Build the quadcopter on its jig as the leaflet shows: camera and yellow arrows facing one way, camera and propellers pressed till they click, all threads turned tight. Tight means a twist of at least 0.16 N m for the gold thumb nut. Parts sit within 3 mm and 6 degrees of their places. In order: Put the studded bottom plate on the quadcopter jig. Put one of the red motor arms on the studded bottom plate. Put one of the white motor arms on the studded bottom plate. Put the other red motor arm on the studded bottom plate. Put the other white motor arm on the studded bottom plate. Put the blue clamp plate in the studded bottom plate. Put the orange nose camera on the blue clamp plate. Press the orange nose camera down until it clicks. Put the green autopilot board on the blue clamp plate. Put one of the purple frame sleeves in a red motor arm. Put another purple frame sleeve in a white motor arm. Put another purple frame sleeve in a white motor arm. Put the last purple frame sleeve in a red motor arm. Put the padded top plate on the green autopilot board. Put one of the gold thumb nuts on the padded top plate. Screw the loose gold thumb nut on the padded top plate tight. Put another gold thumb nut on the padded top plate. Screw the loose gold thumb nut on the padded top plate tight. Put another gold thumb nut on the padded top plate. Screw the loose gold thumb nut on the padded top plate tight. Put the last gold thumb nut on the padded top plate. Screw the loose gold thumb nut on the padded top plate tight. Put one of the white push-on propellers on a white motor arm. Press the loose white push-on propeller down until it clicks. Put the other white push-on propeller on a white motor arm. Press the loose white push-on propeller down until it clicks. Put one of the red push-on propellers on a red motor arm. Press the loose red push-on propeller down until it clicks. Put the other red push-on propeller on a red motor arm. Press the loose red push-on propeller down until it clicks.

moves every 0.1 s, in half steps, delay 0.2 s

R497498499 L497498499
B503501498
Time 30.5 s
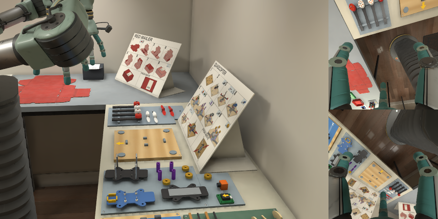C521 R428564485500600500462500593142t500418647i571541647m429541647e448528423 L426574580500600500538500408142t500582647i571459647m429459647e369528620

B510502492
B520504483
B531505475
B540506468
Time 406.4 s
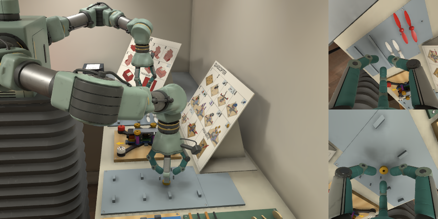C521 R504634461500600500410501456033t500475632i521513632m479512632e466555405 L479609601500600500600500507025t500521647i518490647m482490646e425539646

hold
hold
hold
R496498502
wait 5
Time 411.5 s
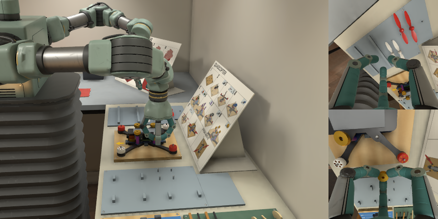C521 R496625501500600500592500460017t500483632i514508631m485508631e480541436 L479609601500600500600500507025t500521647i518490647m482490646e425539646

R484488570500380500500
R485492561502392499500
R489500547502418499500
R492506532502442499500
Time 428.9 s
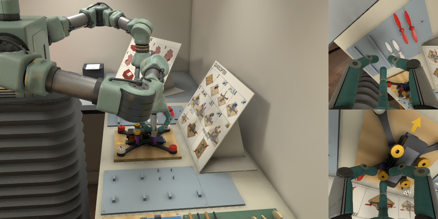C521 R493627519500600500491500600029t500477632i519511632m480511632e481572450 L479609601500600500600500507025t500521647i518490647m482490646e425539646

R496496497500344500500
R496498497500344500500
R496498497500344500500
R499498498500344500500
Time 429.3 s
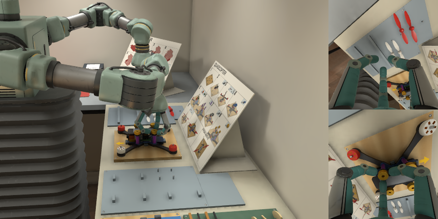C521 R493627519500600500420500560029t500477633i519511632m480511632e482564450 L479609601500600500600500507025t500521647i518490647m482490646e425539646

R499496498500344500500
R499498498500344500500
R498498496500342500500
R498498496502342499500
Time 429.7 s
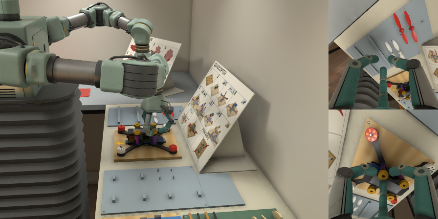C521 R493627519500600500402500480029t500477633i519511632m480511632e483557450 L479609601500600500600500507025t500521647i518490647m482490646e425539646

R498496496500342500500
R497496499500344500500
R497496499500344500500
R497498499500344500500e499476507
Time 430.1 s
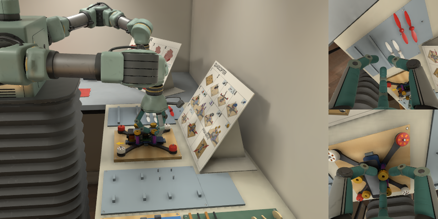C521 R493627519500600500450500413029t500477633i519511632m480511632e484551451 L479609601500600500600500507025t500521647i518490647m482490646e425539646

R498498496500344500500
R498498496500342500500
R498498496500342500500
R499496498500342500500
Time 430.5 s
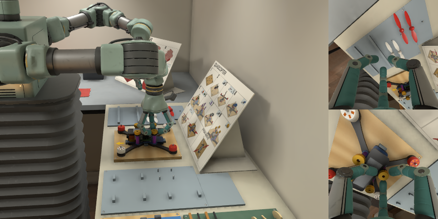C521 R493627519500600500531500405029t500477632i519511632m480511632e483546453 L479609601500600500600500507025t500521647i518490647m482490646e425540646

R499496498500344500500
R497498499500344500500
R499498498500344500500
R496498497500342500500
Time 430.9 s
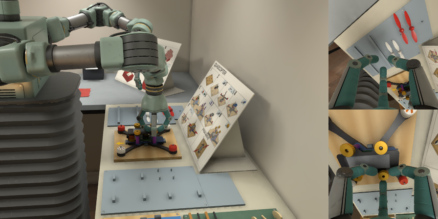C521 R493627519500600500592500460029t500477632i519511632m480511632e483542454 L479609601500600500600500507025t500521647i518490647m482490646e425540646

R498498496500342500500
R498498496500368500500
R498498496500414500500
R497498499500458500500
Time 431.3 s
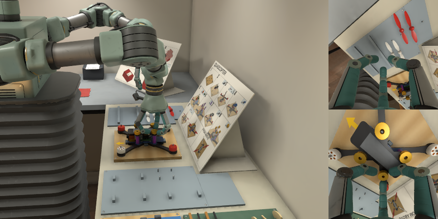C521 R493627519500600500591500542029t500477632i519511632m480511632e483538456 L479609601500600500600500507025t500521647i518490647m482490646e425540646

hold
hold
hold
Rt500504500i497498500m504498500
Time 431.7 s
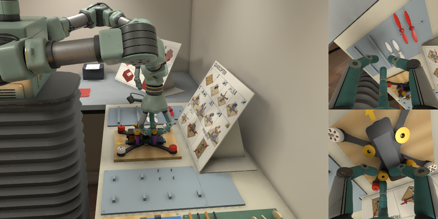C521 R493627519500600500576500565029t500477632i519511632m480511632e483537457 L479609601500600500600500507025t500521647i518490647m482490646e425540646

Rt500512500i490495500m510494500
Rm510494500
Rt500501498i498499498m503499497
R499498498t500503494i494496493m508496492
Rt500508492i488493489m513492487
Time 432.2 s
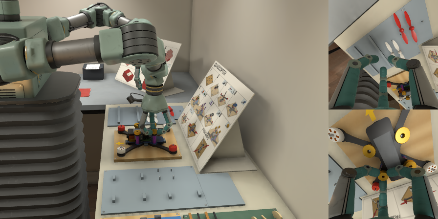C521 R493627519500600500576500565018t500484634i515508633m484509634e483537457 L479609601500600500600500507025t500521647i518490647m482490646e425540646

R499496498500506500500t500505496i492496494m509495493
R496494497500546500500
R496496497500592500500m508496495
R496498497500630500500m508495495
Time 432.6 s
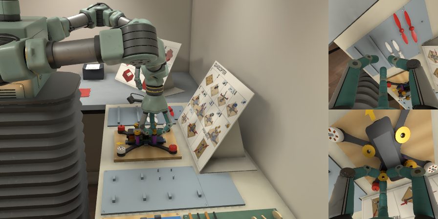C521 R493628519500600500576500565018t500483631i515508631m485508631e483537457 L479609601500600500600500507025t500521647i518490647m482490646e425540646

R499498498500648500500
R498498496500654500500t500505497m508494494
R498496496500656500500t500506497i490496494m510494493
R496496497499658498500t500507496i489495493m511493492e503532489
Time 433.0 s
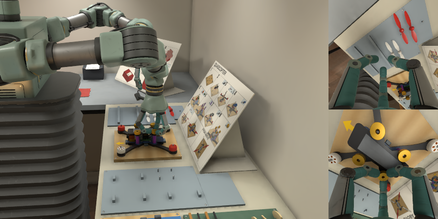C521 R493628519500600500599500514018t500483631i515508631m485509631e483539456 L479609601500600500600500507025t500521647i518490647m482490646e425540646

R496496497500658500500t500508495i488495492m512493491
R496496497500658500500
R496496497502656499500
R496496497500656500500m512492491
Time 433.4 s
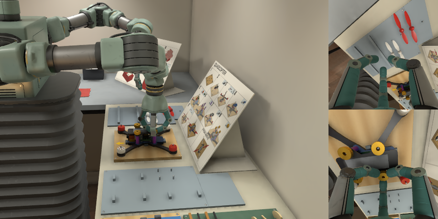C521 R493628519500600500577500436017t500483631i515508631m485509631e483543454 L479609601500600500600500507025t500521647i518490647m482490646e425539646

R496496497500656500500
R496496497500658500500
R496496497500658500500
R496496497500658500500
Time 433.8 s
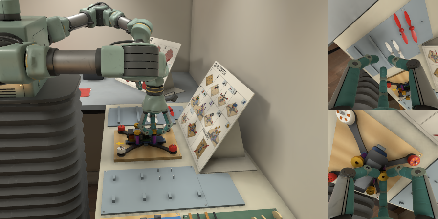C521 R493628519500600500504500400017t500483631i515508631m485509631e484548452 L479609601500600500600500507025t500521647i518490647m482490646e425539646

R497496499500656500500
R497496499500656500500
R497496499500656500500
R497496499500658500500
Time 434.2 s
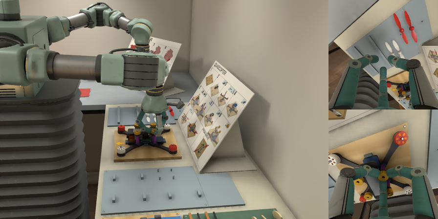C521 R493628519500600500428500431017t500483631i515508631m485508631e483553451 L479609601500600500600500507025t500521647i518490647m482490646e425539646

R496496497500658500500
R496496497500658500500
R496496497500656500500
R497496499500656500500
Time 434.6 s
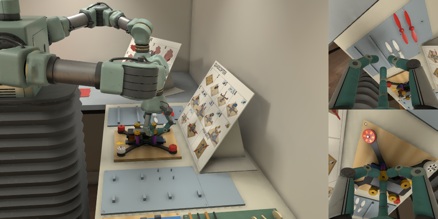C521 R493628519500600500400500508017t500483631i515508631m485508631e483559450 L479609601500600500600500507025t500521647i518490647m482490646e425539646

R497496499500656500500e492552502
R497496499500656500500
R497496499500656500500
R497496499500656500500
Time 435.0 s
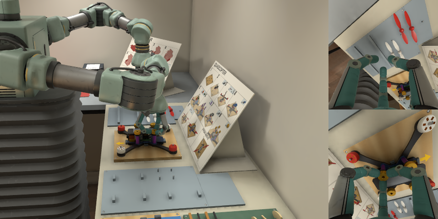C521 R493628519500600500439500580017t500483631i515508631m485508631e482565450 L479609601500600500600500507025t500521647i518490647m482490646e425539646

R497496499500650500500
R496496497500610500500
R498496496500564500500
Rt500506497i490496494m510493493
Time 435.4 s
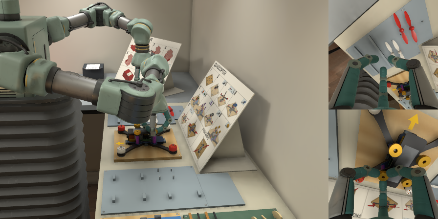C521 R493628519500600500518500598017t500483631i515508631m485508631e481573450 L479609601500600500600500507025t500521647i518490647m482490646e425539646

Rt500504498i492497495m508494495
hold
hold
Rt500502498i496499497m504497497
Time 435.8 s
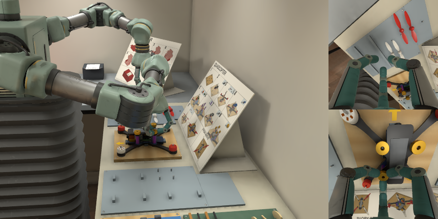C521 R493628519500600500545500589018t500483631i515508631m485508631e480576450 L479609601500600500600500507025t500521647i518490647m482490646e425539646

Rt500500499i500499500m501500500
Rt500499500i501501500m499501500
Rt500497500i502501500m498501500
R497498499t500496500i503502499m497501499
Rt500497500i502501500
Rt500498500m498501500
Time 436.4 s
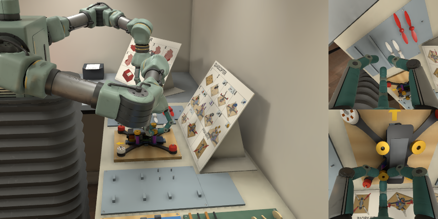C521 R493628519500600500545500589022t500481631i517509631m483510632e480575450 L479609601500600500600500507025t500521647i518490647m482490646e425539646

Rt500499501i501501501
R499498498502476499500t500499501i501501501m499501501
R498496496502432499500t500499501i502501501
R498494496500386500500
R498494496500358500500
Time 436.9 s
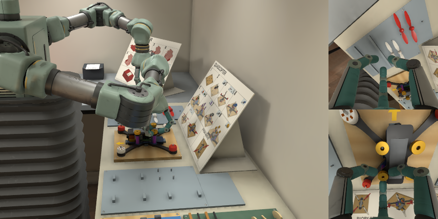C521 R493628519500600500543500590027t500478632i518511632m481510632e480575450 L479609601500600500600500507025t500521647i518490647m482490646e425539646

R497496499500348500500
R499498498500346500500
R497498499500344500500
R498496496500344500500
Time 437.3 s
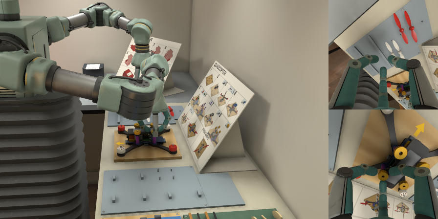C521 R493627519500600500479500598029t500477632i520511632m481511632e482569450 L479609601500600500600500507025t500521647i518490647m482490646e425539646

R496496497500342500500
R498496496502344499500
R498498496500344500500
R499498498500344500500
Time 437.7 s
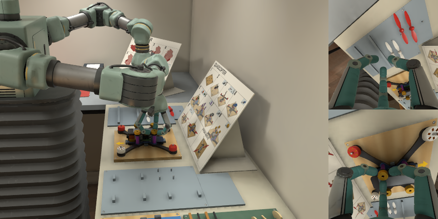C521 R493627519500600500413500550029t500477632i520511632m481511632e483562450 L479609601500600500600500507025t500521647i518490647m482490646e425539646

R499498498500342500500
R497496499500342500500
R499496498500342500500
R496496497500344500500
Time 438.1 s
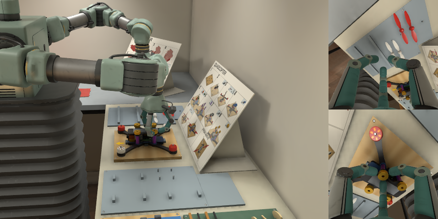C521 R493627519500600500405500469029t500477632i520511632m481511632e483555451 L479609601500600500600500507025t500521647i518490647m482490646e425539646

R498498496500344500500
R499498498500344500500
R499498498500344500500
R497496499500342500500
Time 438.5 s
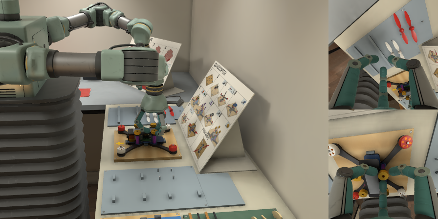C521 R493627519500600500460500408029t500477632i520511632m481511632e484549452 L479609601500600500600500507025t500521647i518490647m482490646e425539646

R496498497501342502500
R496498497500342500500t500499500
R498498496500344500500
R499496498500344500500
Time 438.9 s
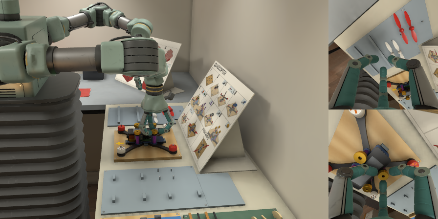C521 R493627519500600500542500409029t500478632i520511632m481511632e483544454 L479609601500600500600500507025t500521647i518490647m482490646e425539646

R499498498500344500500
R499496498500342500500
R499498498500342500500
R496498497500342500500
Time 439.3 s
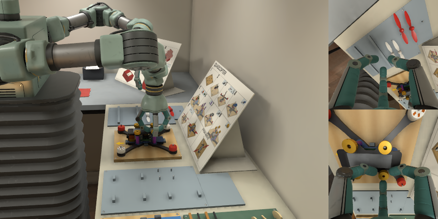C521 R493627519500600500596500471029t500477632i520511632m481511632e483540455 L479609601500600500600500507025t500521647i518490647m482490646e425539646

R496498497500368500500
R496498497500414500500
R499496498500458500500
R499498498
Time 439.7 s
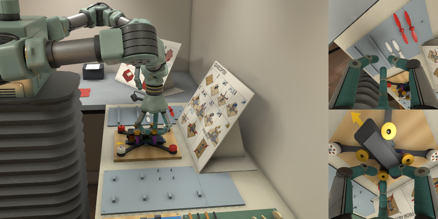C521 R493627519500600500586500551029t500477632i520511632m481511632e483537457 L479609601500600500600500507025t500521647i518490647m482490646e425539646

hold
hold
Rt500504500i497498500m503498500
Rt500512500i490494500m510495500
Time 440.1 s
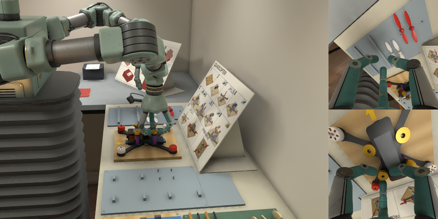C521 R493627519500600500575500566029t500477632i520511632m481511632e483536457 L479609601500600500600500507025t500521647i518490647m482490646e425539646

Ri490494500m510495500
Rt500500499i498499498m502499498
Rt500503496i494497494m506496494
Rt500507492i489494489m512493488
